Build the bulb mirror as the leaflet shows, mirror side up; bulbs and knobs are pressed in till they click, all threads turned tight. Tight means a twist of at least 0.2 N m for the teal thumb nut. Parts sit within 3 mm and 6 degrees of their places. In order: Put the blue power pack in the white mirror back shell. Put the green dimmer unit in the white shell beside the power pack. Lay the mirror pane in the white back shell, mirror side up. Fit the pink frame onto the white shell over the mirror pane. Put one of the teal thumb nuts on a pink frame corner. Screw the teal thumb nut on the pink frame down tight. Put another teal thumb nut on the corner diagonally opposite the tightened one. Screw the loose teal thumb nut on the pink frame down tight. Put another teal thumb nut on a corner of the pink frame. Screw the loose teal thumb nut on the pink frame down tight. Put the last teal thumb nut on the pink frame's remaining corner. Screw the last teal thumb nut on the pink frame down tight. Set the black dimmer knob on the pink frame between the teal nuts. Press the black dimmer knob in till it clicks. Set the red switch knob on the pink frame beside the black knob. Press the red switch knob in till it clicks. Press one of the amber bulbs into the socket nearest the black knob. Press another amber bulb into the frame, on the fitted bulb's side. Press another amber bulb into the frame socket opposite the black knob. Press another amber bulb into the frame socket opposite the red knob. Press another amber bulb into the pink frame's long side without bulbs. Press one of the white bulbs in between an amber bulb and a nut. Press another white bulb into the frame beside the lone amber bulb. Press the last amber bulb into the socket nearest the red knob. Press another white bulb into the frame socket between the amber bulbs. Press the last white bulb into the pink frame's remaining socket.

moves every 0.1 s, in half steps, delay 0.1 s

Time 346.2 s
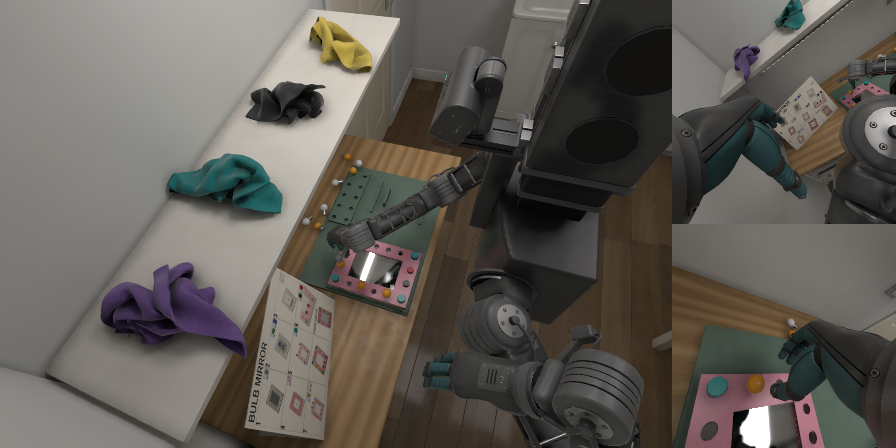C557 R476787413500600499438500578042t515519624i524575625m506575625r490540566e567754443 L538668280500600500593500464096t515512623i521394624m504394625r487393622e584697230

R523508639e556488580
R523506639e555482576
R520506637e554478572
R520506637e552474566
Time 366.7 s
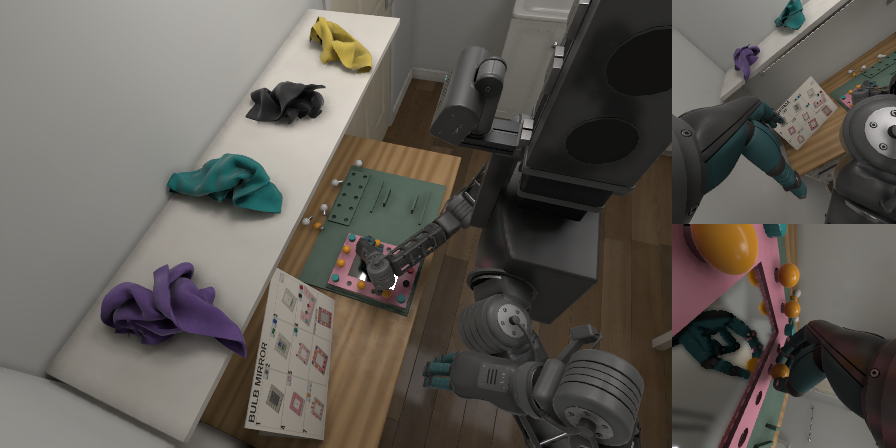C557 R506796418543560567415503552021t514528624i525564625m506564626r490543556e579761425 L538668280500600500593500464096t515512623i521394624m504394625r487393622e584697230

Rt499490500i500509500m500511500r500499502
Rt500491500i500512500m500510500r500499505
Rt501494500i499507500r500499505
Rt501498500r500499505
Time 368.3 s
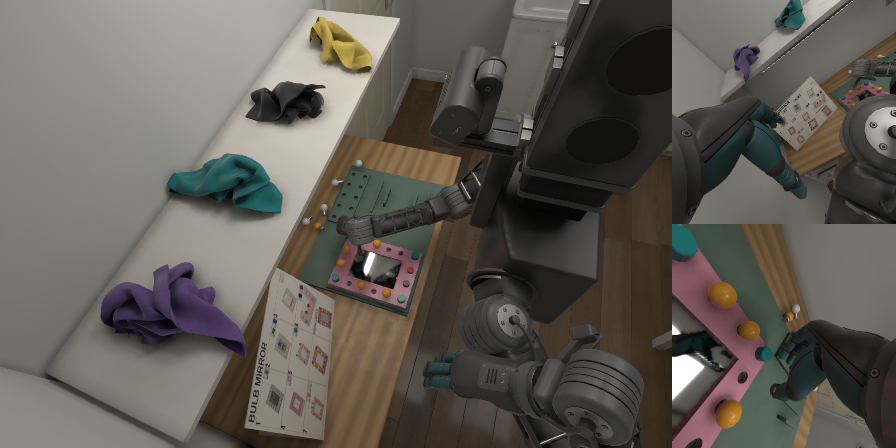C557 R490789430539580546411519542042t515518624i524575625m506575625r490540566e575759432 L538668280500600500593500464096t515512623i521394624m504394625r487393622e584697231

R420502620436480512500e479462606
R418508621437480514500e475460584
R426522612442482515500
R434534599449484517500
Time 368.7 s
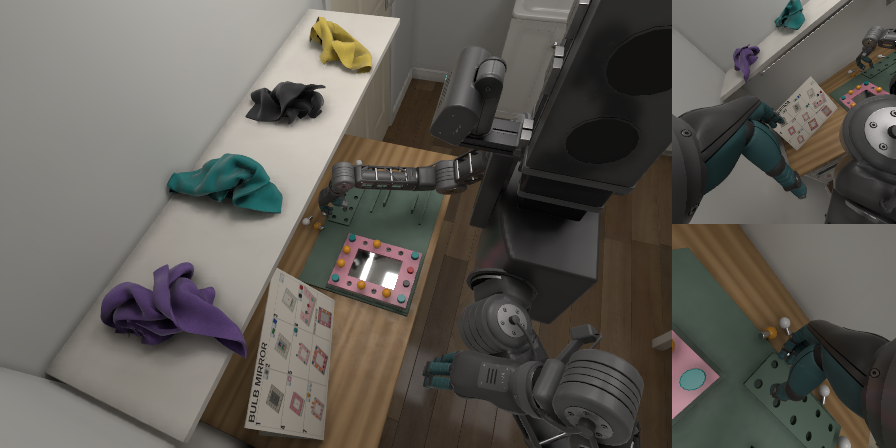C557 R473790454529595511405527518042t515518624i524575625m506575625r490540566e570753451 L538668280500600500593500464096t515512623i521394624m504394625r487393622e584697231

R442542587455484516500
R452542573463486516500
R463534556472490512500
R480522528485496505500
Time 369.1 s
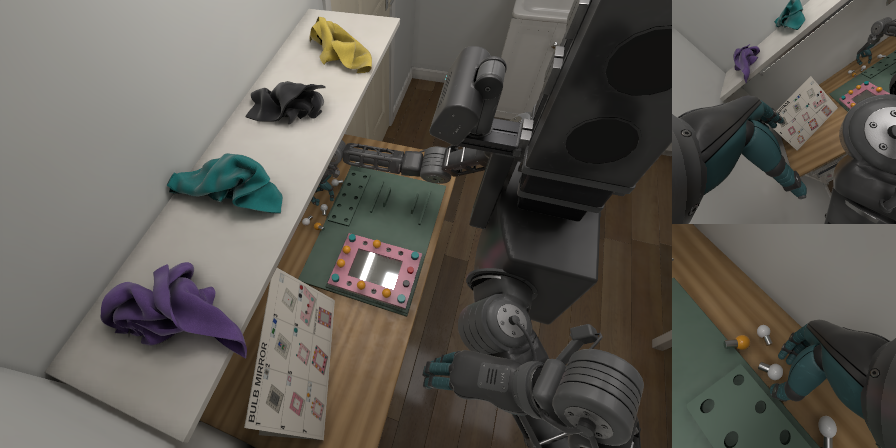C557 R459797473519596479402518498042t515518624i524575625m506575625r490540566e560743457 L538668280500600500593500464096t515512623i521394624m504394625r487393622e584697230

R495510508
hold
hold
hold
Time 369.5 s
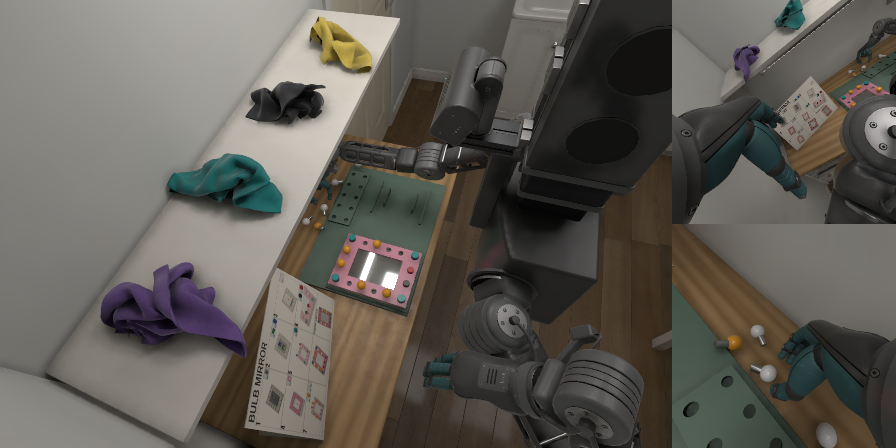C557 R457799475517595475402517496042t515518624i524575625m506575625r490540566e555739458 L538668280500600500593500464096t515512623i521394624m504394625r487393622e584697230

R501504497
R502514487
R501526478501500502500
R503532478
R503528484
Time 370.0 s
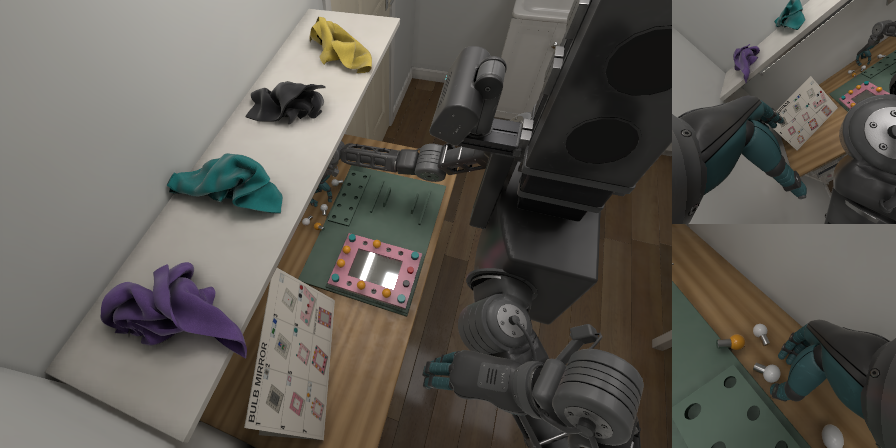C557 R457802473517595475401517496042t515518624i524575625m506575625r490540566e556741457 L538668280500600500593500464096t515512623i521394624m504394625r487393622e584697230

R502516493
hold
hold
hold
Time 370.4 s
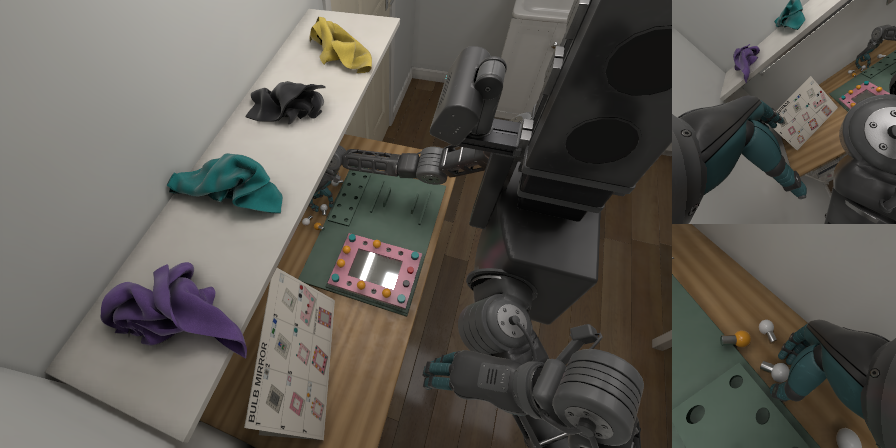C557 R457806471517596476401516496042t515518624i524575625m506575625r490540566e556742455 L538668280500600500593500464096t515512623i521394624m504394625r487393622e584697230

Rt500505500i500495500m500495500
hold
Rt500505500i500495500m500495500
Rt500504500i500495500m500495500
Rt500504500i500495500m500495500
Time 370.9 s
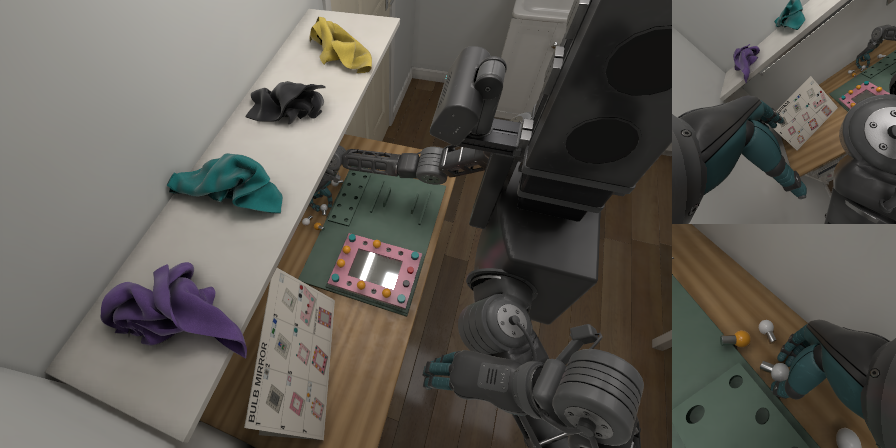C557 R457806471517596476401516496033t515523624i524570625m506570625r490540566e556742455 L538668280500600500593500464096t515512623i521394624m504394625r487393622e584697230

Rt500504500i500495500m500495500
Rt500504500i500495500m500495500
Rt500499500i500499500m500495500
Rt500502499i500498499m500499499
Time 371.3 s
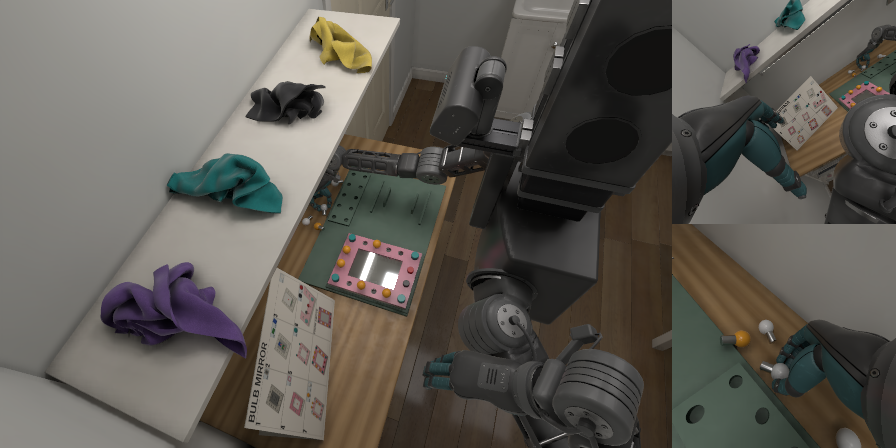C557 R457806471517596476401516496025t515526625i524566626m506565626r490540566e556742455 L538668280500600500593500464096t515512623i521394624m504394625r487393622e584697230

Rt500508498i499496499m500498498r500500499
Rt501513497i499495499m500497498r500500497
hold
R502486495501498502500m500496499r500500497
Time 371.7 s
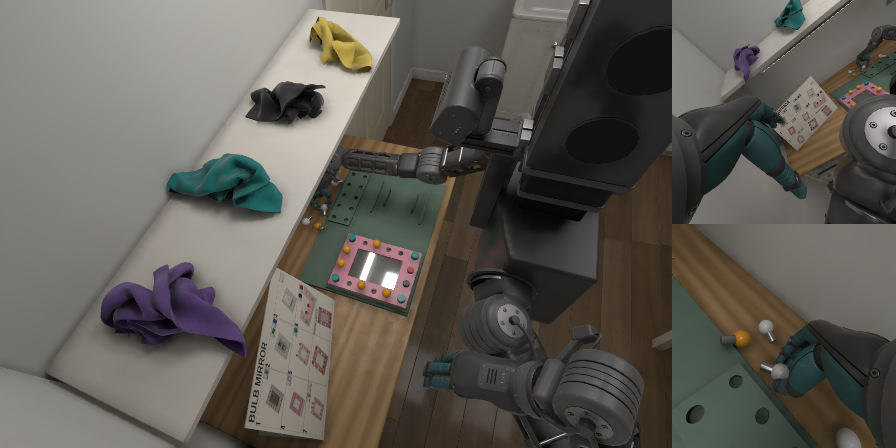C557 R457806471517596476401516496022t515527624i524564626m506564625r490540565e556742455 L538668280500600500593500464096t515512623i521394624m504394625r487393622e584697230

R505458485503496503500t501510498i499494498m500495498r500500497
R510438464508490510500
R519430434514482521500t501511497i499493498r500500497
R528430407520474525500t501514497m500494498
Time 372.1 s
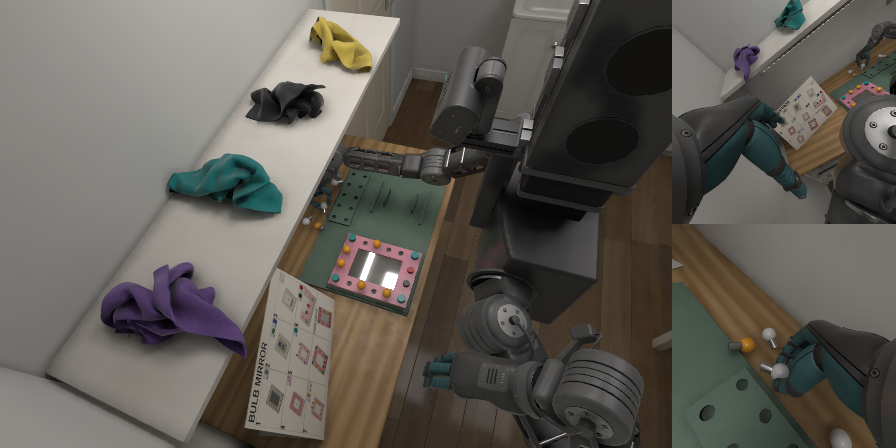C557 R458798468514597479401513493022t515527624i523564625m506563625r490541561e561745455 L538668280500600500593500464096t515512623i521394624m504394625r487393622e584697230

R534432390525470527500t501515496i499493498r500501497
R537436378528466530500
R541456366532462531500i499492498r500501498
R541476362537462531500r500501498
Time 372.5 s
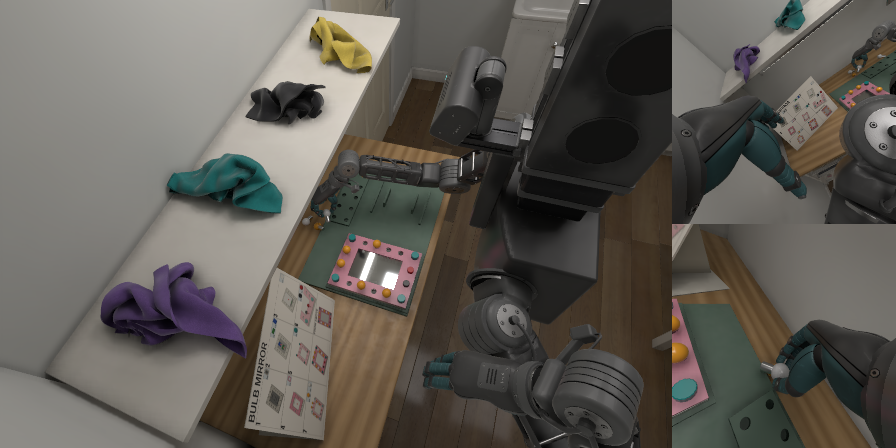C557 R464784446496600498404496473021t515528624i523564625m506563625r490541558e576755452 L538668280500600500593500464096t515512623i521394624m504394625r487393622e584697230

R541492360540462528500
R543504359543462525500
R541512360545462524500
R541522362546464522500
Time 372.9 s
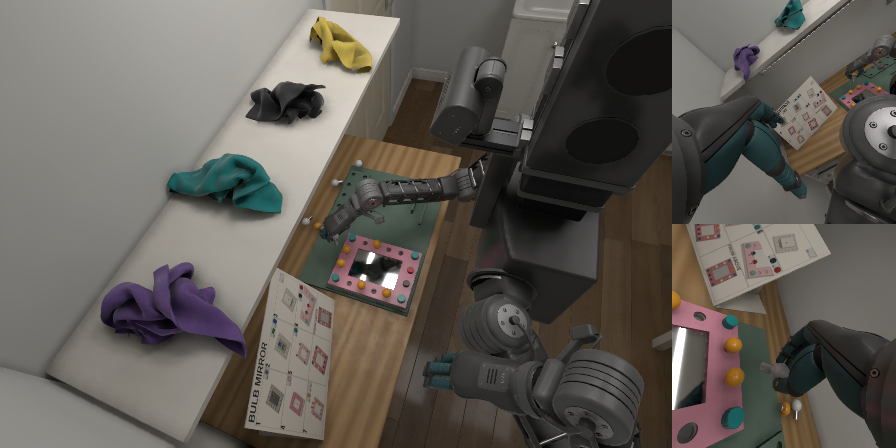C557 R472781418473594523417490445021t515528624i524564626m506564625r490542556e587760446 L538668280500600500593500464096t515512623i521394624m504394625r487393622e584697230

R541528366547466519500
R534534381544472516500e494506472
R523542417531482510500e490502484
R512538457517490505500
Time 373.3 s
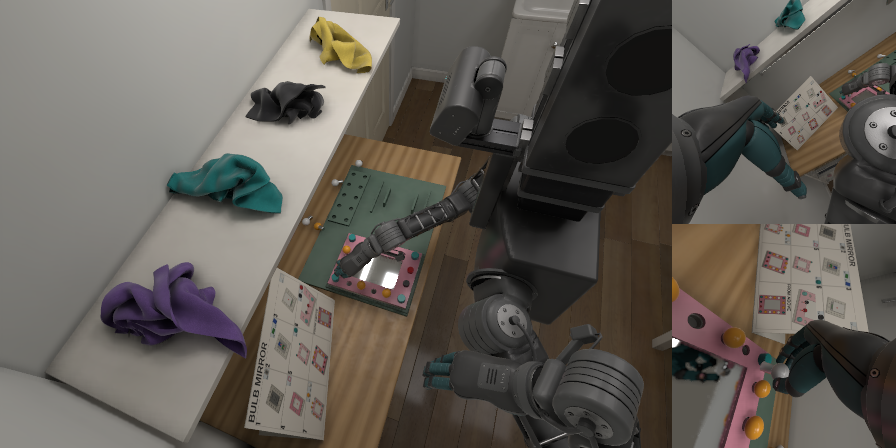C557 R479786391453577543433502425021t515528624i524564626m506564625r490542556e589762439 L538668280500600500593500464096t515512623i521394624m504394625r487393622e584697230

R507524483507494502500t502514497r500501500
hold
hold
hold
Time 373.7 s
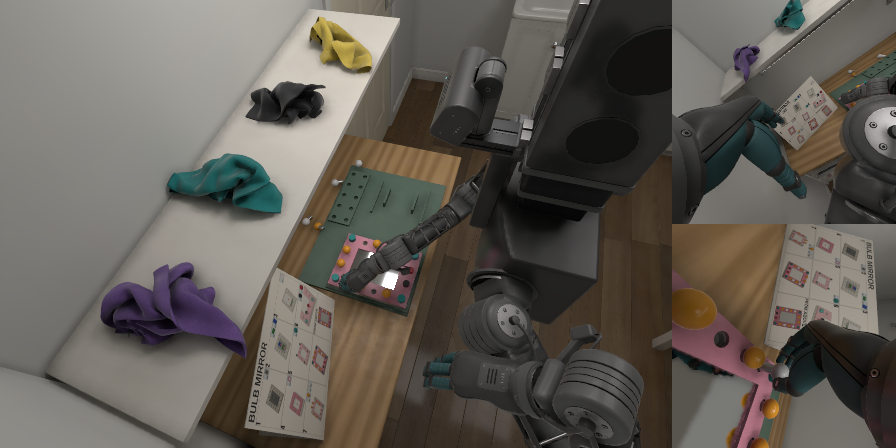C557 R481791385449572547437506422021t515528624i524564626m506563625r490543556e589762437 L538668280500600500593500464096t515512623i521394624m504394625r487393622e584697230

hold
R498502501499500496500
R498504501495500493500
R498506501
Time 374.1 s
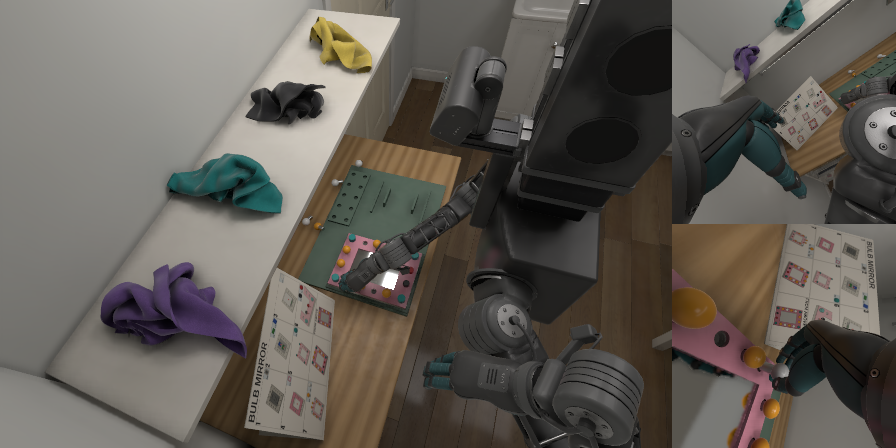C557 R481792385450573546437507422021t515528625i524564626m506563625r490543556e589762437 L538668280500600500593500464096t515512623i521394624m504394625r487393622e584697230

R499506503
R499504503
R495502504
R495502504
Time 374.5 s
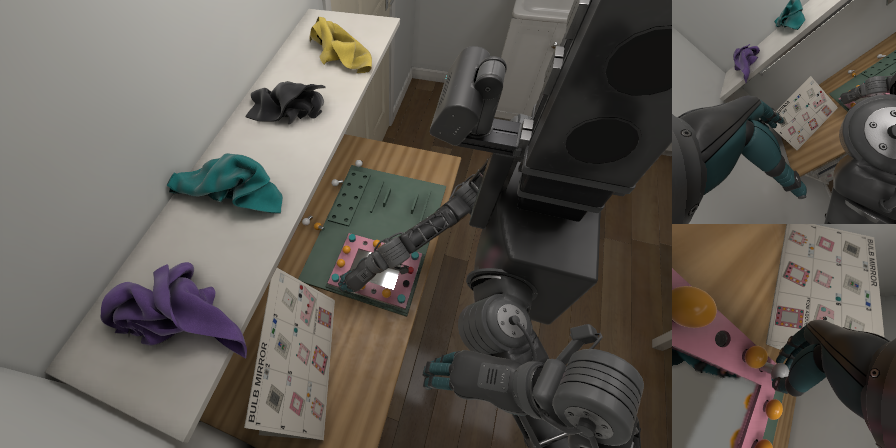C557 R480792385451575545437506422021t515528625i524564626m506563625r490543556e588762438 L538668280500600500593500464096t515512623i521394624m504394625r487393622e584697230

R495504504
R499506503506500504500
R502508499510500509500
R508510493514500514500
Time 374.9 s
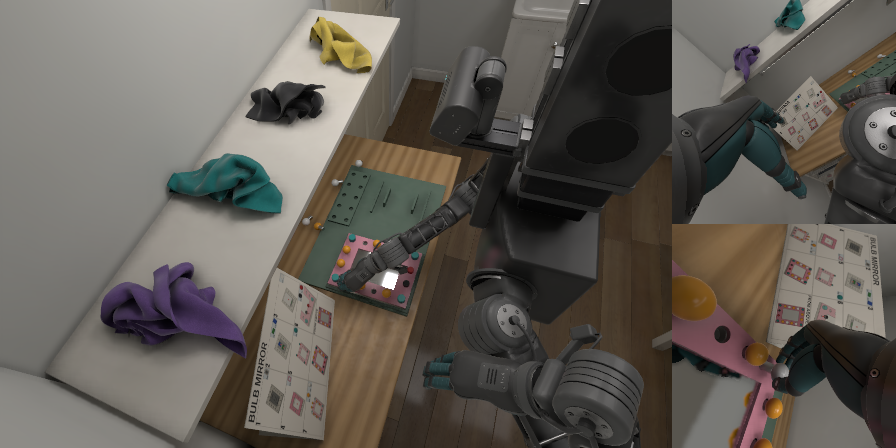C557 R480793386450572547437507422021t515528625i524564626m506563625r490543556e588762438 L538668280500600500593500464096t515512623i521394624m504394625r487393622e584697230

R510510492517500517500
R511510490518500521500
R509510490518500521500
R509508490518500521500
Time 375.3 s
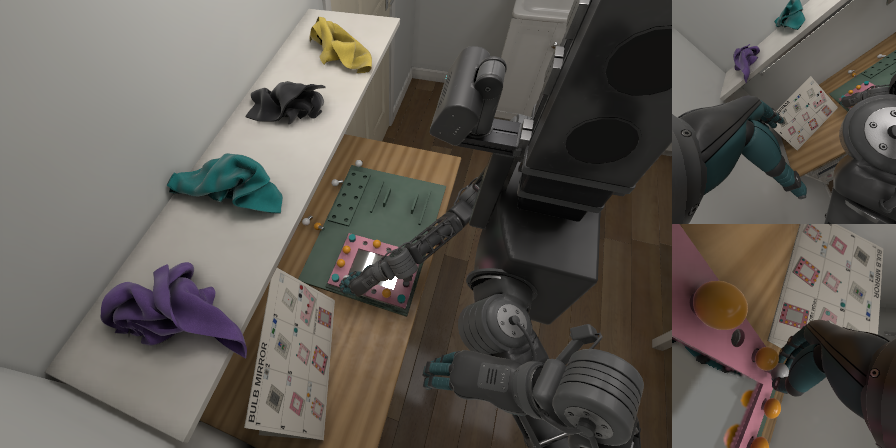C557 R481795385442561554436508423021t515528625i524564626m506563625r490543556e592763435 L538668280500600500593500464096t515512623i521394624m504394625r487393622e584697230

R507504491517500517500
R506504494510500511500
hold
hold
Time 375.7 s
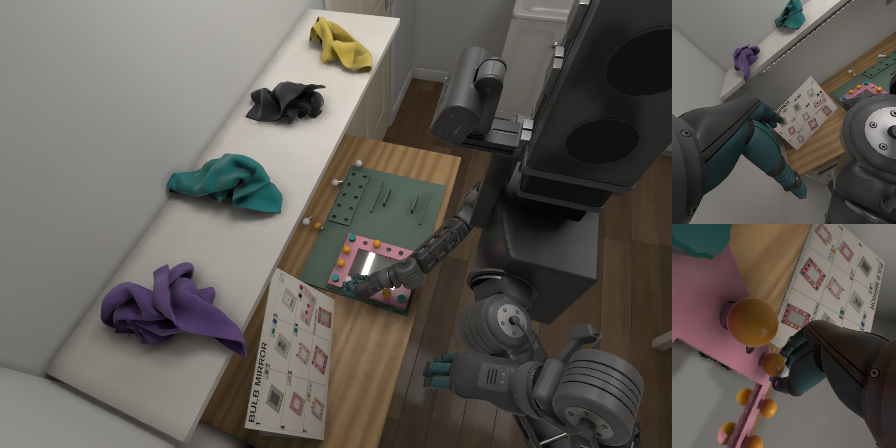C557 R483795383436548560435509424021t515528625i524564626m506563625r490543556e595764433 L538668280500600500593500464096t515512623i521394624m504394625r487393622e584697230

hold
R500508500t502521493i498488496m499491497
R498518501t503527490i498485495m499488495
R500522500
R503526501t505529489i498485495m500487495
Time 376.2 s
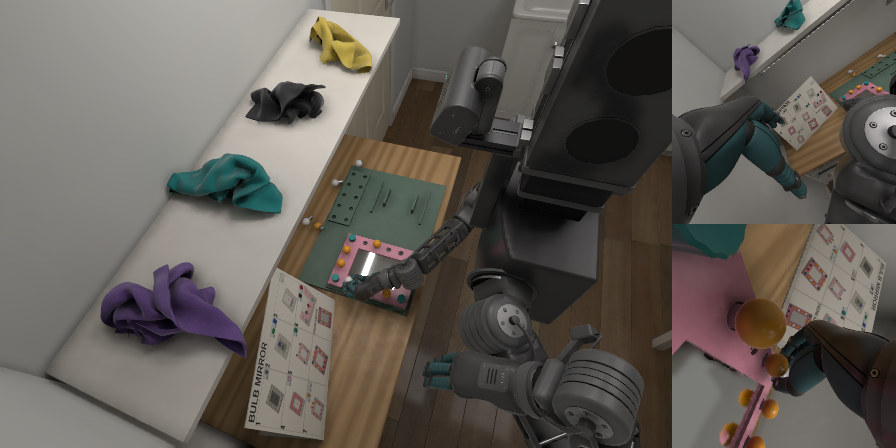C557 R482797383435547560435509424020t514528624i523563625m506563625r490543556e595764432 L538668280500600500593500464096t515512623i521394624m504394625r487393622e584697230

R503524503
Rt507530489m500486494
R504512505
R504504505
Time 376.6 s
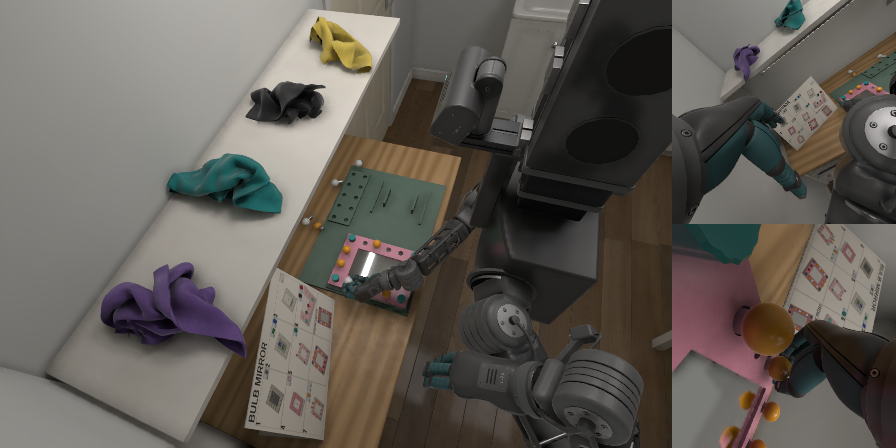C557 R482798383435546560435508424020t511527624i523561625m505562625r490543556e595764432 L538668280500600500593500464096t515512623i521394624m504394625r487393622e584697230

R502496506
R501490504
Rt504530489
hold
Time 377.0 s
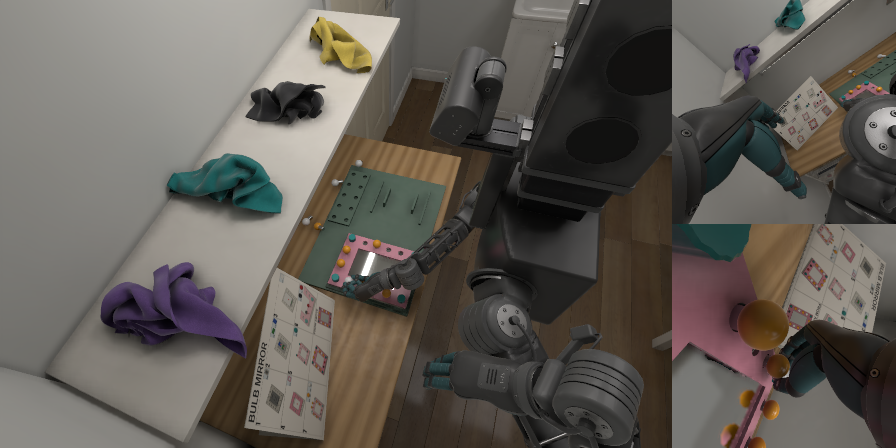C557 R483797383435547560436509424020t514528624i524562625m506562625r490543556e595764433 L538668280500600500593500464096t515512623i521394624m504394625r487393622e584697230

Rt502529490i497485495
R500494500
Rt501522493i498488496m500489496
Rt500507498i500496499m500496499
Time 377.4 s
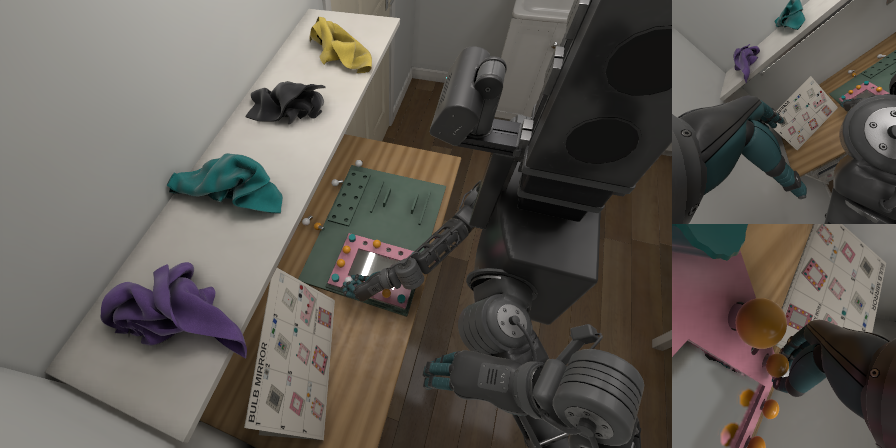C557 R483797383436547560436509424020t514528624i524563625m506563625r490543556e595764433 L538668280500600500593500464096t515512623i521394624m504394625r487393622e584697230

Rt500499500i500501500m500501500
Rt500497500i500503500m500503500
Rt500495499i499504499m500505499
Rt500489499i500511499m500511499r500498504
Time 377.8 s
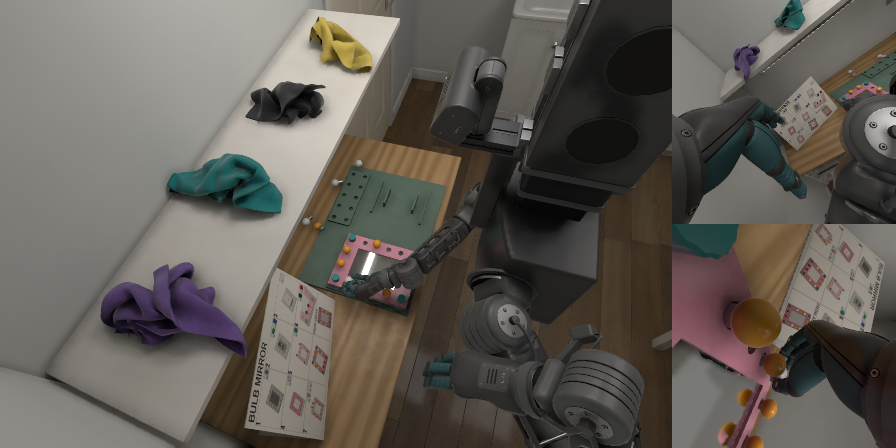C557 R483796383435547560436509424025t515526625i524566626m506565626r490543556e595764433 L538668280500600500593500464096t515512623i521394624m504394625r487393622e584697230

Rt500492500i499510500m500509500r500499505
Rt500496500i500506500r500499505
R500500500r500499505
Rm500501500r500499505
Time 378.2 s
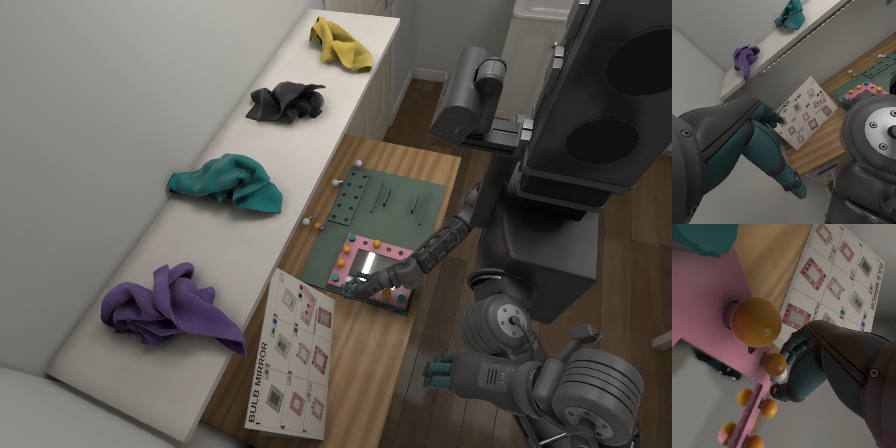C557 R483796383436547560435509424043t515517624i524576625m506575625r490542561e595764433 L538668280500600500593500464096t515512623i521394624m504394625r487393622e584697230

Rr500499504
hold
R504498499
R514484486
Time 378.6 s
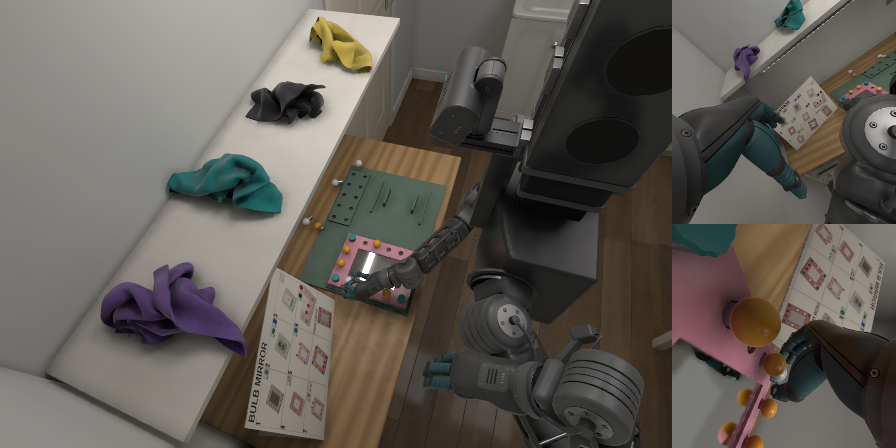C557 R483796383436547560435509424043t515518624i524576625m506575625r490540566e595764433 L538668280500600500593500464096t515512623i521394624m504394625r487393622e584697230

R525468480500502500500
R521458499489508500500
R508460533477516502500
R490474578463526503500
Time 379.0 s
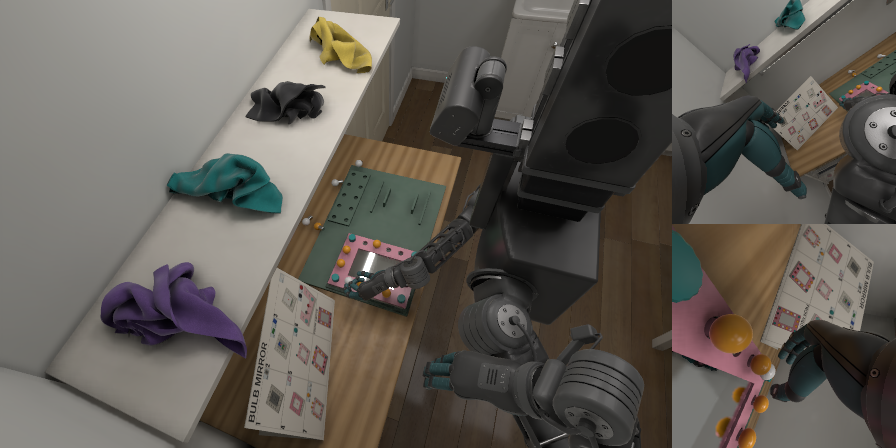C557 R486789382438550560433505426043t515518624i524576625m506575625r490540566e598764431 L538668280500600500593500464096t515512623i521394624m504394625r487393622e584697230

R481488607452536503500e525496529
R477494623450544503500e523496523
R477494625450550503500e518498508
R479496623453552500500
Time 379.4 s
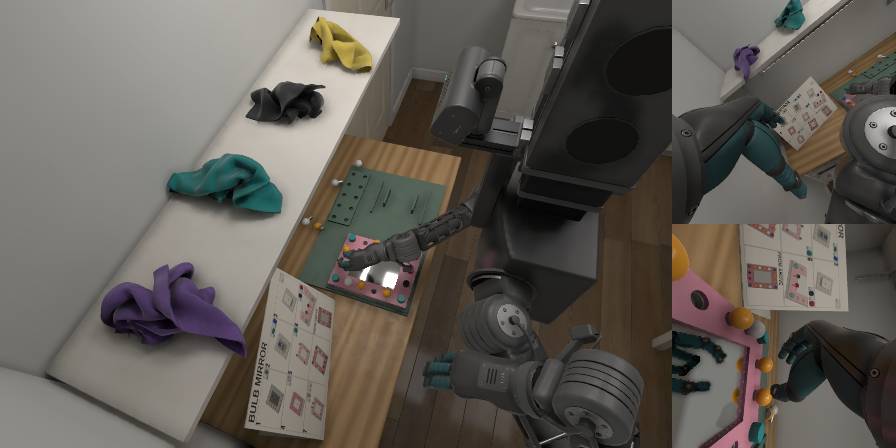C557 R483787405452569555416482450043t515518624i524576625m506575625r490540566e603763437 L538668280500600500593500464096t515512623i521394624m504394625r487393622e584697230

R477496623457554499500
R477498623463558497500e475500503
R477498623466560495500e459496515
R473496625471562496500e446492526
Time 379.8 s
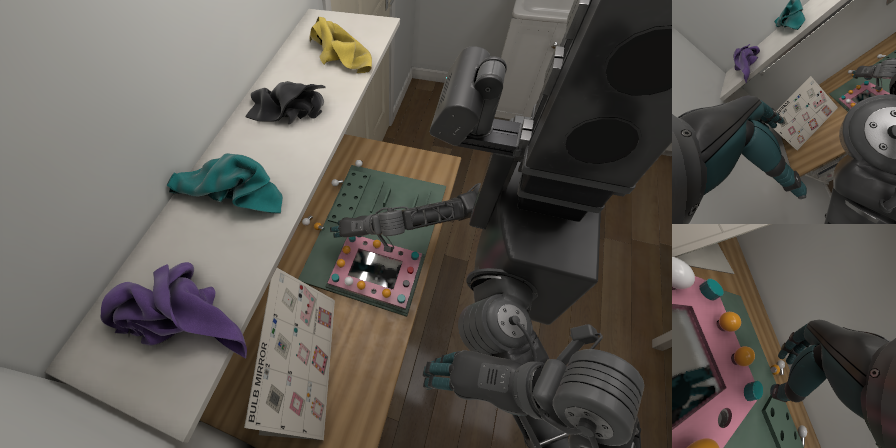C557 R480787427471583547404474488043t515518624i524576625m506575625r490540566e602764436 L538668280500600500593500464096t515512623i521394624m504394625r487393622e584697230

R474498622472562493500e434488530
R477498623478564491500e425484529
R475496624481566488500e417476534
R474498622484566486500e407466536
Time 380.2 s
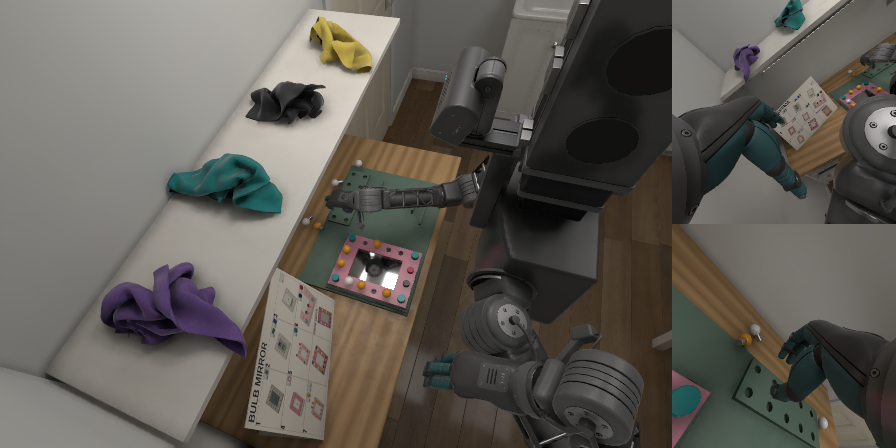C557 R475787456498594535411482543043t515518624i524576625m506575625r490540566e589761442 L538668280500600500593500464096t515512623i521394624m504394625r487393622e584697230

R474496627490566484500e401456538
R475500624493566481500e395442540
R476500621498564482500e391430533
R480508603500554483500
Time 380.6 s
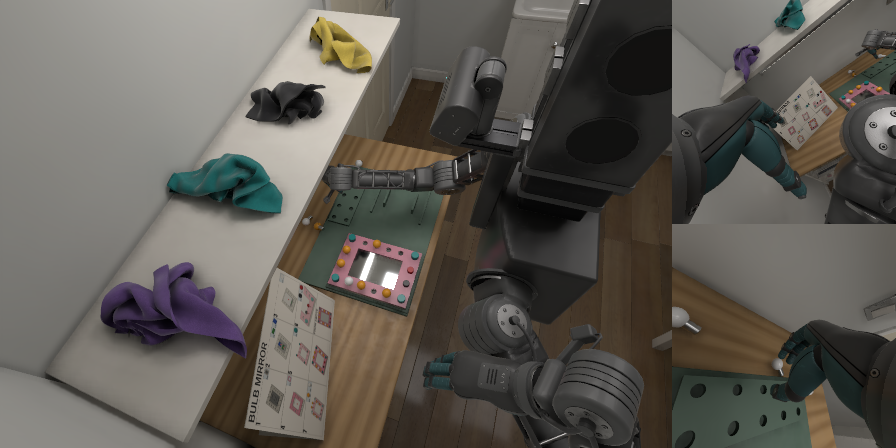C557 R471787479520595524436494577043t515518624i524576625m506575625r490540566e568752450 L538668280500600500593500464096t515512623i521394624m504394625r487393622e584697230

R484522580503542484500
R488534562504532488500
R492548537504518492500
R498556513
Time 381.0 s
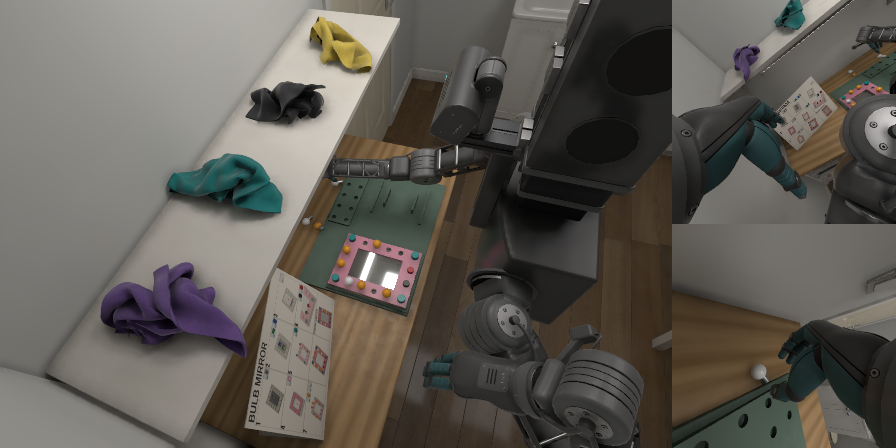C557 R468791498538592514467499594043t515518624i524576625m506575625r490540566e549738451 L538668280500600500593500464096t515512623i521394624m504394625r487393622e584697231

R502542499
hold
hold
hold
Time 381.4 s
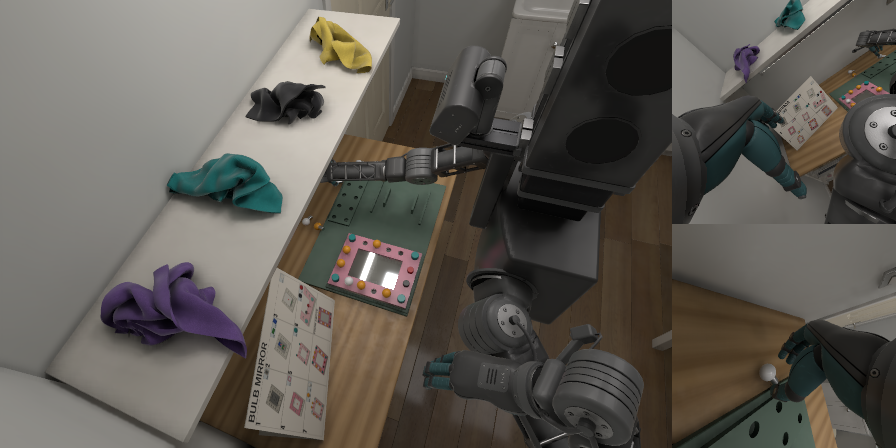C557 R468798499539591514468499595043t515518624i524576625m506575625r490540566e545735450 L538668280500600500593500464096t515512623i521394624m504394625r487393622e584697231

R499518503
R498534505501498502500
R499538504
R503532503
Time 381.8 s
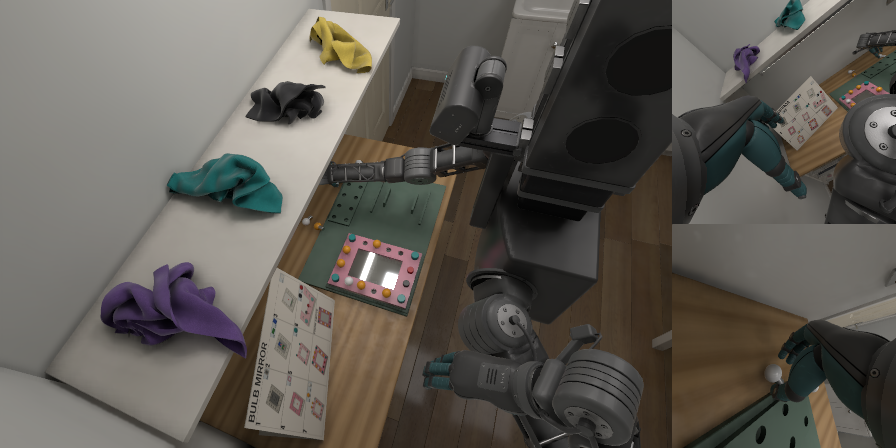C557 R468803500538591515467499594043t515518624i524576625m506575625r490540566e544734449 L538668280500600500593500464096t515512623i521394624m504394625r487393622e584697231

R503518501
hold
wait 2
Rt500504500i500496500m500495500
hold
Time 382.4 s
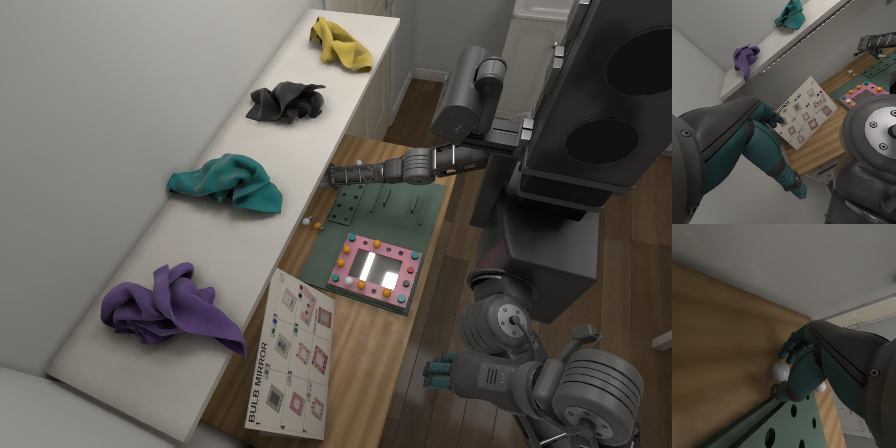C557 R469806500538591515467499594043t515518624i524576625m506575625r490540566e543733448 L538668280500600500593500464096t515512623i521394624m504394625r487393622e584697231

Rt500504500i500496500m500495500
Rt500503500i500496500m500495500
Rt500503500i500496500m500495500
Rt500503500i500496500m500495500
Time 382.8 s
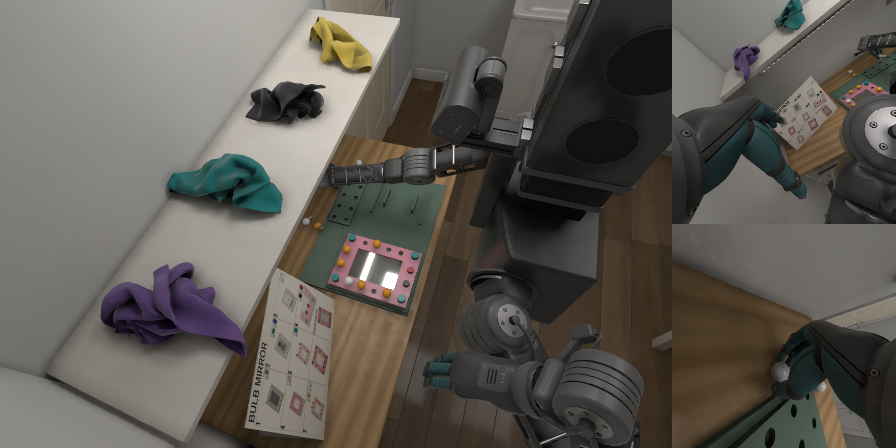C557 R469806500538591515467499594034t515522624i524571625m506570625r490540566e543733448 L538668280500600500593500464096t515512623i521394624m504394625r487393622e584697231

Rt500503500i500496500m500495500
Rt500503500i500496500m500495500
Rt500500501i500496501m500500499
Rt500499500i500496500m500501499
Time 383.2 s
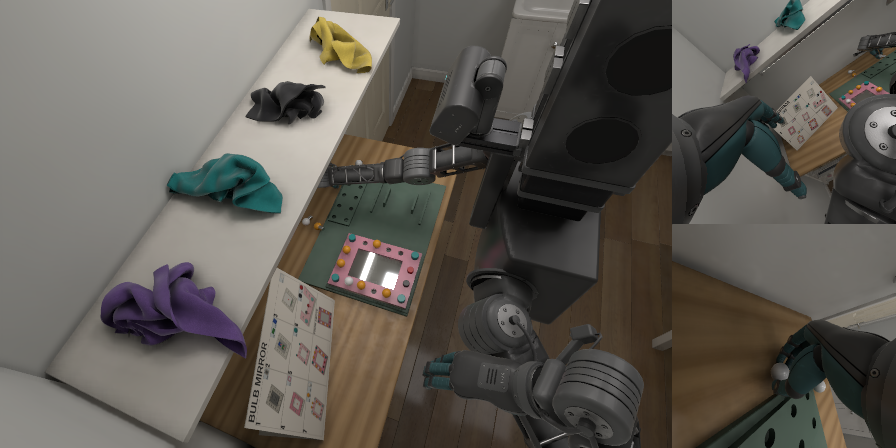C557 R469806500538591515467499594026t515525624i524566625m506564626r490540566e543733448 L538668280500600500593500464096t515512623i521394624m504394625r487393622e584697231

Ri500494500m500501500
Rt500506499i499498499m500498500
Rt501512498i499497499m500495499r500500498
Rt501510498i499499499m500496499r500500497
